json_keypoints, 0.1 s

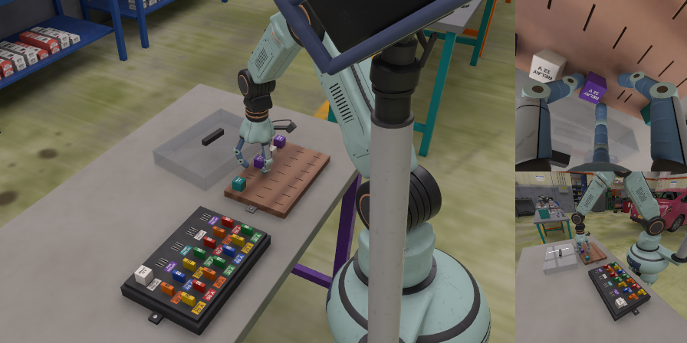R 413 -217 39, -1 0 -100, 0 100 0, 49, tips 0 -33 147, 29 16 147, -27 16 147. Base. Camera -170 766 904, 40 -68 -62, -86 -51 0
{"arm": {"points": [414.0, -217.5, 159.1, 412.5, -251.4, 39.0, 412.7, -182.4, 39.3], "thumb": [0.0, -32.6, 146.7], "index": [28.6, 16.3, 146.5], "middle": [-27.5, 16.0, 146.7]}, "base": [0.0, 0.0, 0.000]}

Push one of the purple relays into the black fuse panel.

{"arm": {"points": [414.1, -217.4, 159.7, 412.7, -248.2, 39.5, 412.9, -185.4, 39.8], "index": [24.7, 14.3, 146.5], "middle": [-23.2, 13.4, 146.8]}, "base": [-0.2, 0.1, 0.000]}
